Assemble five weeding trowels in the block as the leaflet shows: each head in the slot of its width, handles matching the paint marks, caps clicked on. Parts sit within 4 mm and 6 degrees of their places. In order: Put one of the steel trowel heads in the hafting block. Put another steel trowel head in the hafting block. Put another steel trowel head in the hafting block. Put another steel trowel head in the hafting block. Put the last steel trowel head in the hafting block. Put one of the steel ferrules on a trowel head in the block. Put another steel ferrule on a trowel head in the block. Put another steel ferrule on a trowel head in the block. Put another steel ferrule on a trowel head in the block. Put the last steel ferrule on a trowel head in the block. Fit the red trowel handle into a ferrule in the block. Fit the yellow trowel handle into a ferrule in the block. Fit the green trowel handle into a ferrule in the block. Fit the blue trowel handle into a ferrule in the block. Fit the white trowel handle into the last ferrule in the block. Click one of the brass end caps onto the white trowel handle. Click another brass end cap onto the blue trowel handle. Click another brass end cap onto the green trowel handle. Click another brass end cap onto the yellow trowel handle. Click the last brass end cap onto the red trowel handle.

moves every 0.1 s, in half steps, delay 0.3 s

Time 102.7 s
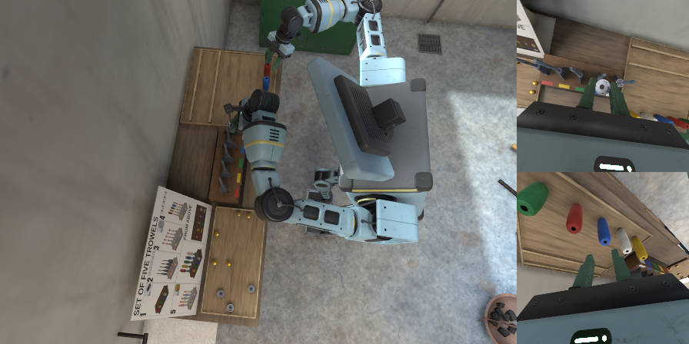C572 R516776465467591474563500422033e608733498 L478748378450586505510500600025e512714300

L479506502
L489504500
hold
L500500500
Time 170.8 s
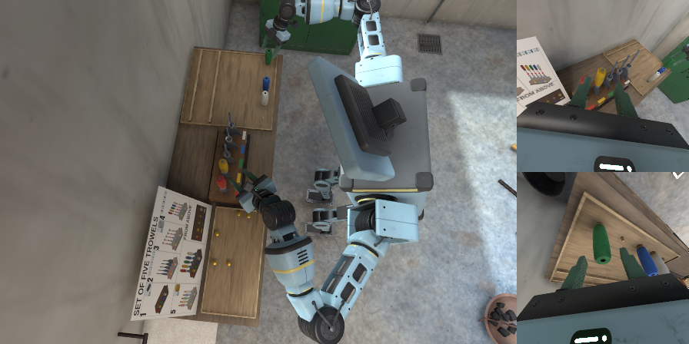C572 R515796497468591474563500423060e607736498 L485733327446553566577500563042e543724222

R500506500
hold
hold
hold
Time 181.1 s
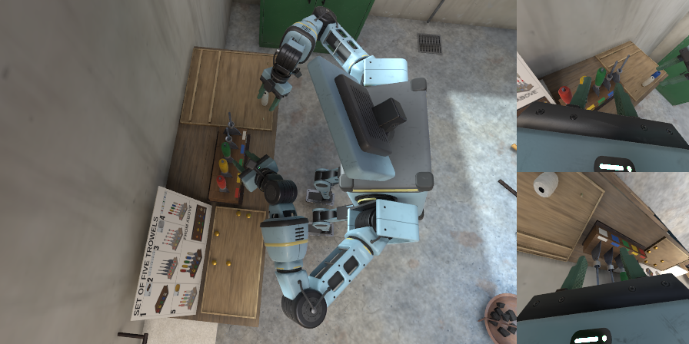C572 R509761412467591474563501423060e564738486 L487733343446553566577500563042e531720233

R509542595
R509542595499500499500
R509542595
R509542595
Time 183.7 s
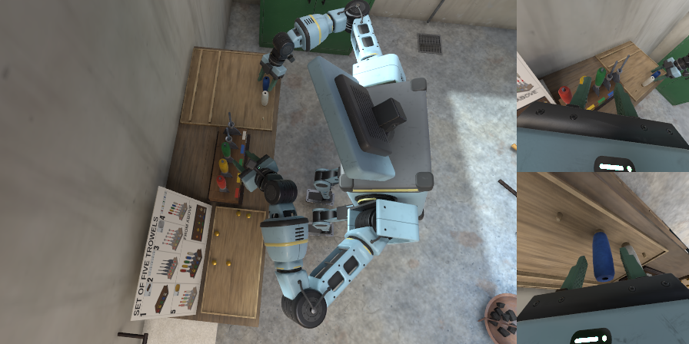C572 R511802459468591473564500423060e601741497 L487733343446553566577500564042e531720234

hold
R500500500500500500460
R500500500500500500460
R500500500500500500460
R500500500500500500463
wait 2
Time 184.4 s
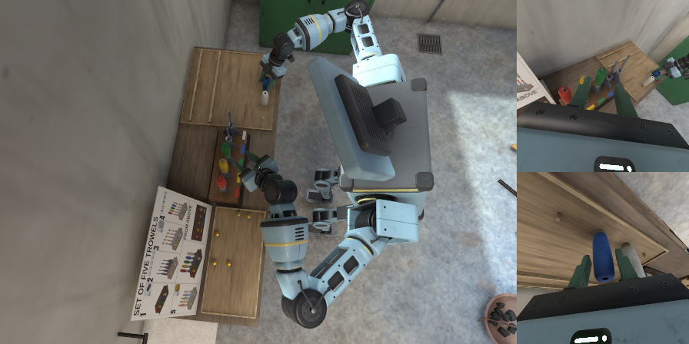C572 R511802459468591473563500423037e601741497 L487733343446553566577500564042e531720234

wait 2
R500468500 L502500521
R499436499 L505500541
R494414489 L507500551
R488404475e480488500 L507500551
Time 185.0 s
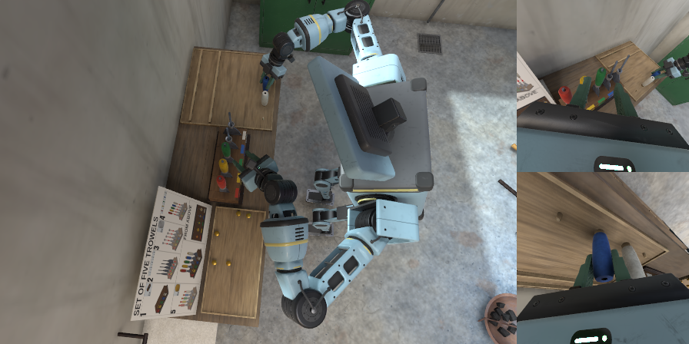C572 R511801459468591473563500423031e601741497 L487733343446553566577500564042e531720234

R480402461 L505500544
R475404448 L503500534
R472414440500500500500 L502500521
R469420434 L500500511
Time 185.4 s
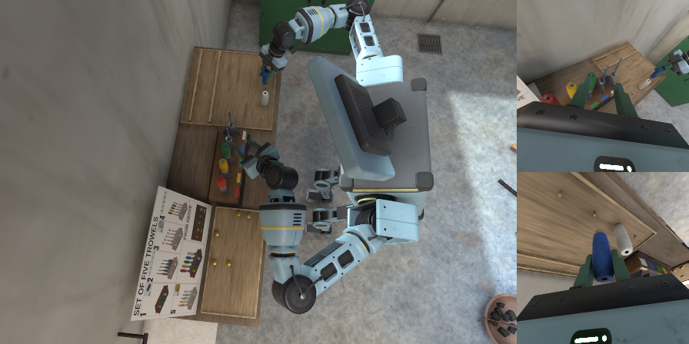C572 R509781455467591473563500423031e599738497 L488733355446553566577500563042e525719242

R463428426 L500500506
R460436420e406488468
R459446413e403484459 Le503492500
R457452409e409480454
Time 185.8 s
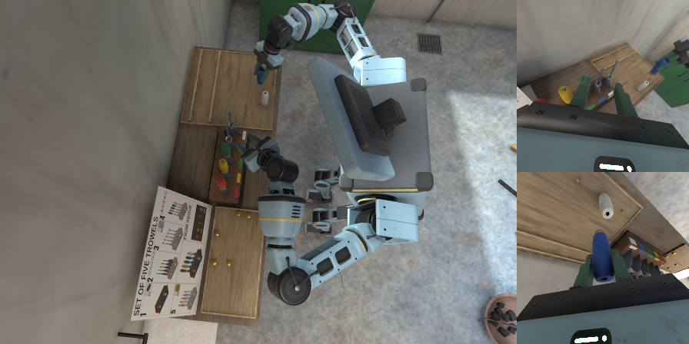C572 R503763441467591473563500423031e585738495 L489733359446553565577500564042e522718247

R456454407e409480445
R457454409e414476439 L500500500
R457458409e418472432
R457452409
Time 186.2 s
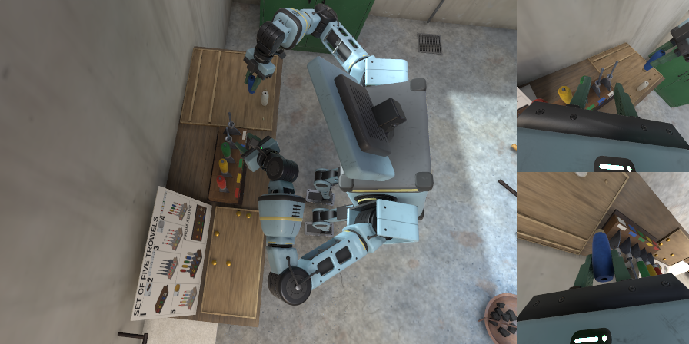C572 R493750422468591473563500423031e564735486 L489733359446553566577500564042e522717247

R457456409
R457456409
R459460413
R462468421
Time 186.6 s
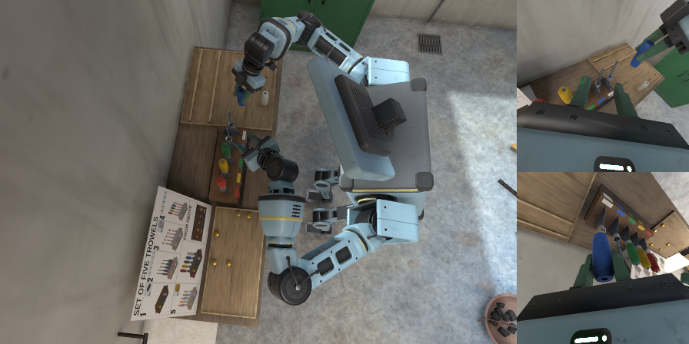C572 R484741402468591473563500423031e546729471 L489733359446553566577500564042e522717247

R468484441
R475500459
R483504478
R491504489
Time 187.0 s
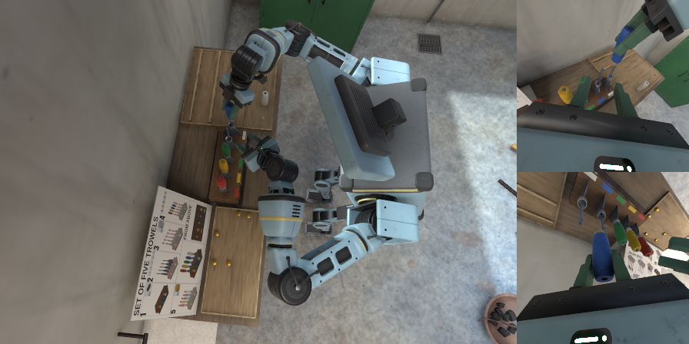C572 R475733384468591473563500423031e534722453 L489733359446553566577500564042e522717247

R497502494
hold
hold
R500500500
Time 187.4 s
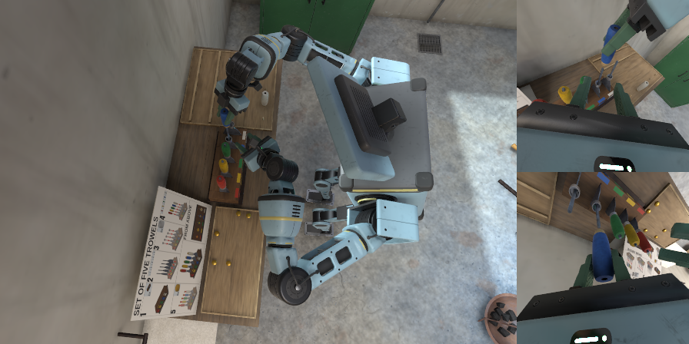C572 R472734379467591473563500423031e531721447 L489733359446553566577500564042e522717247

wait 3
R500516500
R499530501501500501500
R499524501e502506507
R499508501
hold
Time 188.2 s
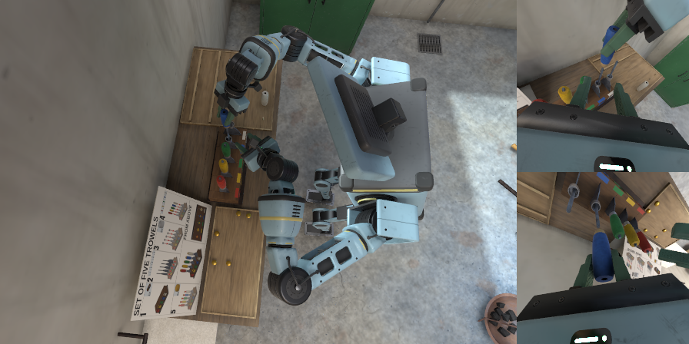C572 R472735379467591473563500423031e531722447 L489733359446553566577500564042e522717247

hold
R500506500
R500512500
R500514500
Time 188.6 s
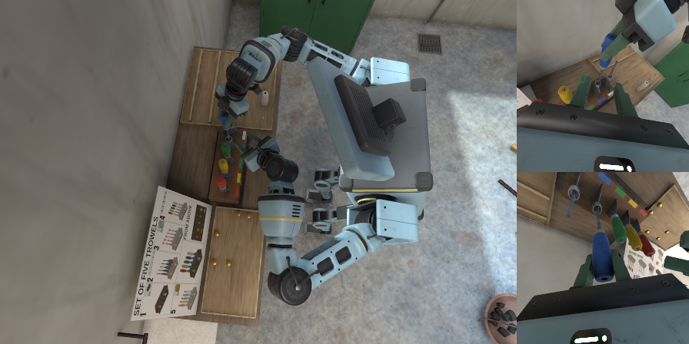C572 R472738379467591474563501423031e531723449 L489733359446553566577500564042e522717247

R500512500
R500508500
hold
hold
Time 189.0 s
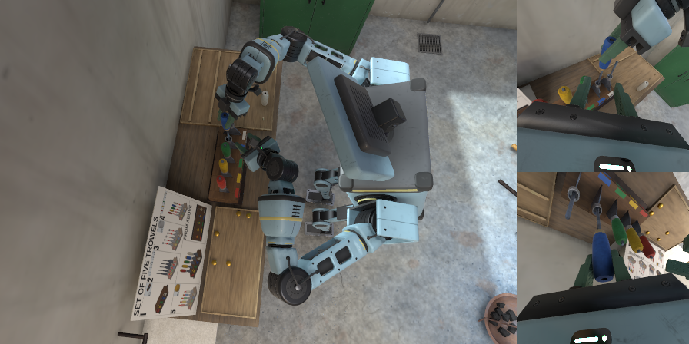C572 R472741379467591474563501423031e531725449 L489733359446553566577500564042e522717247

hold
R500524500
R500550500
R500566500
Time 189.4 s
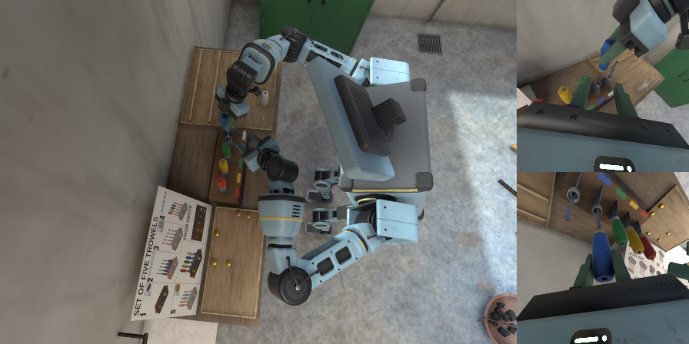C572 R472741379467591474563501423031e531725449 L489733359446553566577500564042e522717247

R500566500
R500560500
R501548499
R501536499
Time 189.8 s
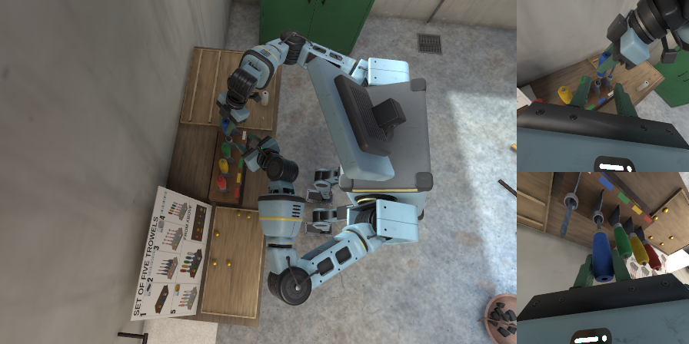C572 R471754379467591474563501423031e532733452 L489733359446553566577500564042e522717247

R500528500e503508506
R501526501
R501524501
R500514500
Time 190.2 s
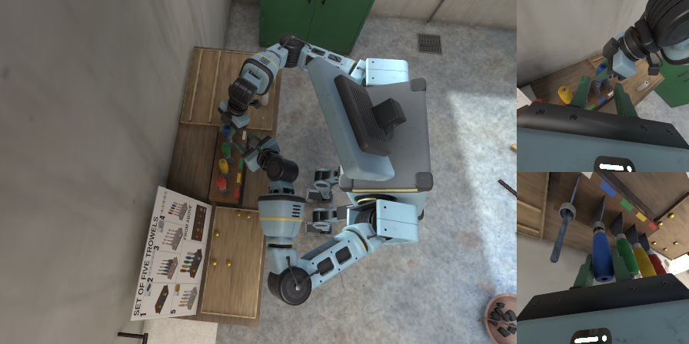C572 R472762379467591474563501423031e532737452 L489733359446553566577500564042e522717247

hold
hold
R500502500500500500525
hold
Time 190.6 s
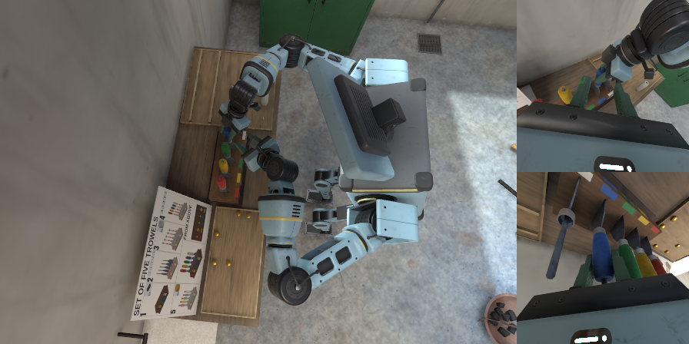C572 R472766379467591474563501423031e533738453 L489733359446553566577500564042e522717247

hold
hold
hold
hold
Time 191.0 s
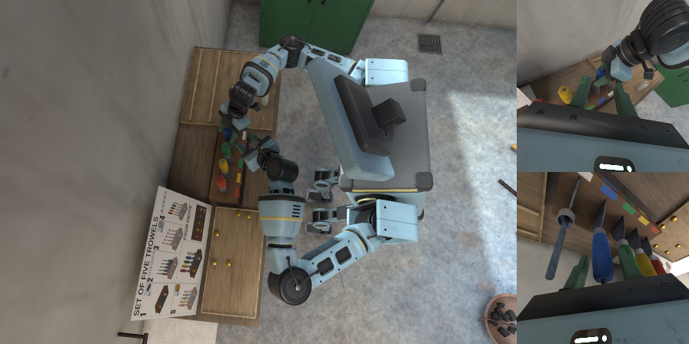C572 R472766379467591474563501423056e533739453 L489733359446553566577500564042e522717247

R504470504500500500504
R513440510
R527424515
R544426520
R568458527
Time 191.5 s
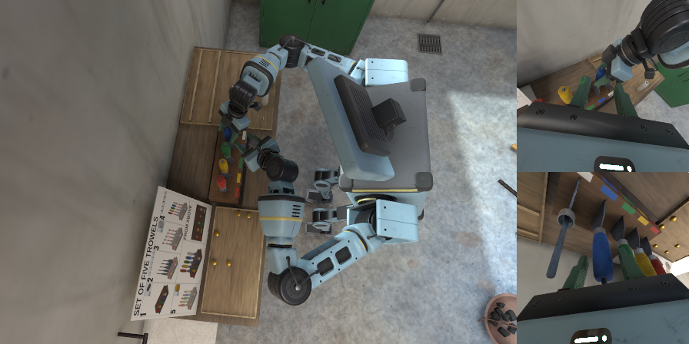C572 R472764379467591474563501423058e533738454 L489733359446553566577500564042e522717247

R591500532e538500556
R598522536e546510564
R596528542e553516566
R580536555e562524568
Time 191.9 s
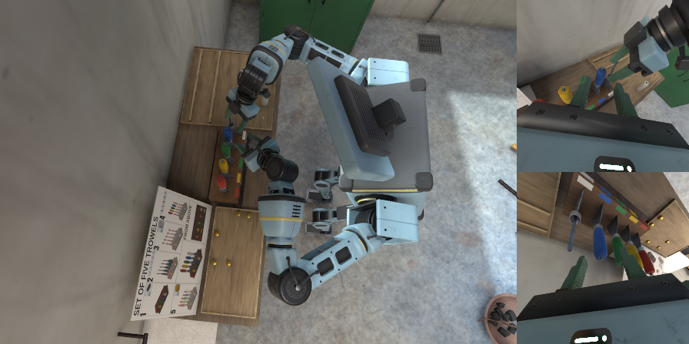C572 R485751384467591474563501423060e538732463 L489733359446553566577500564042e522717247

R563540570e576524574
R545550583500500497500e588526573
R527550590
R514552595
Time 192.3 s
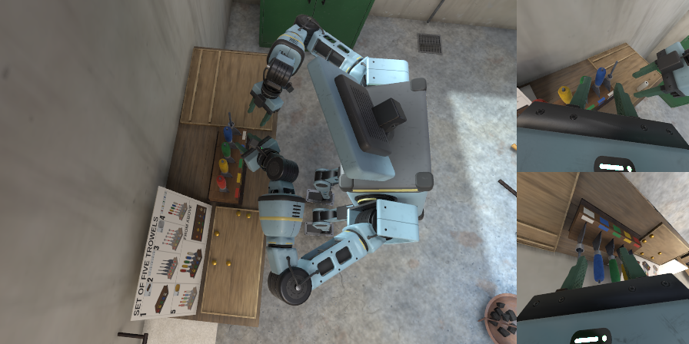C572 R502756393466590474563501422060e548735474 L489733359446553566577500564042e522717247

R509550595 L500500500
R509550595
R509550595
R507550593499500499500
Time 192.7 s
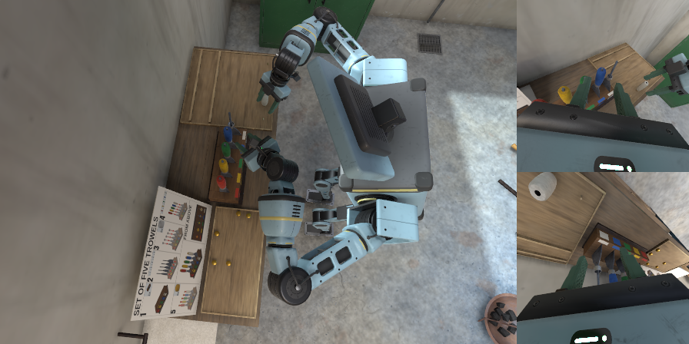C572 R509767413467591474563501422060e568740488 L489733359446553566577500564042e522717247

R507548585
R505544558
R502540527
R500528508
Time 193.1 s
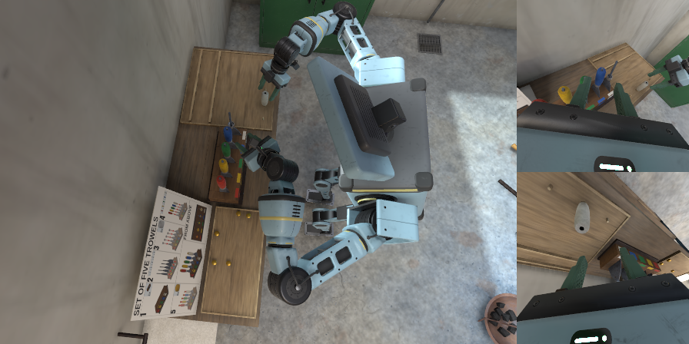C572 R511778433467591473563500423060e588741495 L489733359446553566577500564042e522717247

R500516503
R500508500
hold
R500500500
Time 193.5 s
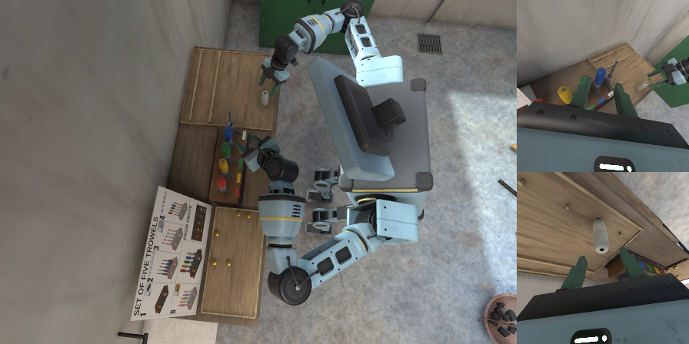C572 R511786442468591473563500423060e595740497 L489733359446553566577500564042e522717247

hold
hold
R496520496
R491540492
R491550492
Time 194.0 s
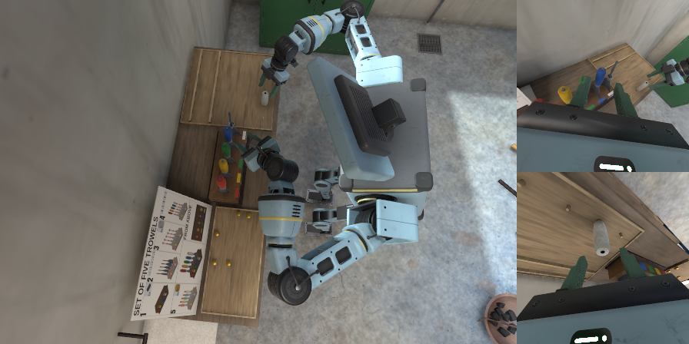C572 R511787442467591473563500423060e595741497 L489733359446553566577500564042e522717247

R491550494
R496542496
R500532497e496502499
R500518500
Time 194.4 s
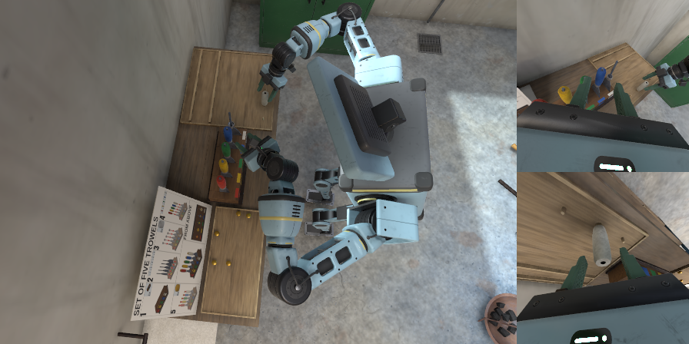C572 R510796440468591473563500423060e593743496 L489733359446553566577500564042e522717247

hold
hold
R500500500
hold
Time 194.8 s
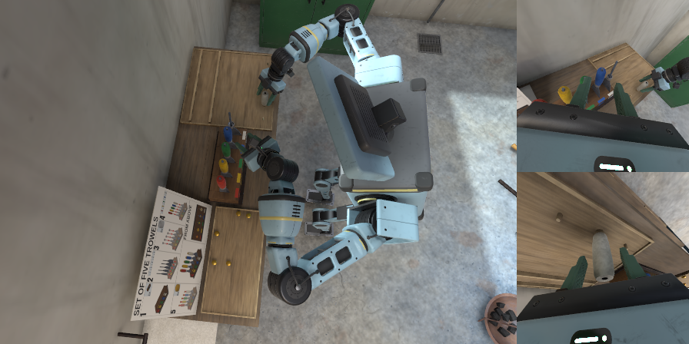C572 R509802440467591473563500423060e592744496 L489733359446553566577500564042e522717247

hold
R500500500500500500460
R500500500500500500460
R500500500500500500460
R500500500500500500462
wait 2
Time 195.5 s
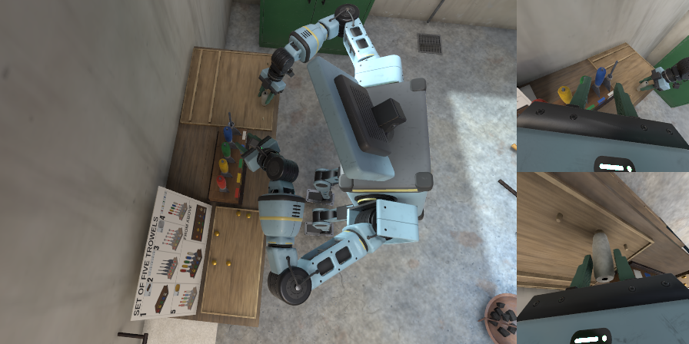C572 R509802440467591473563500423032e592745496 L489733359446553566577500564042e522717247

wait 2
R500470500 L502500521
R499438499 L504500542
R490418487 L507500551
R478410474 L507500551
R465412458 L505500544
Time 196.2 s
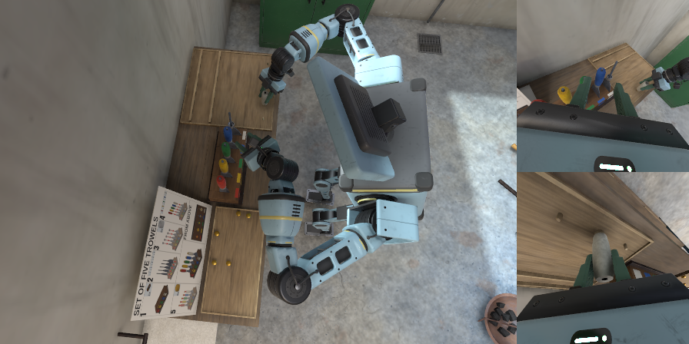C572 R509799440467591473563500423031e592744496 L489733361446553566577500564042e521717249

R457420447 L503500534
R452422443e416490472 L502500521
R454422444 L502500510
R455422443 L501500504
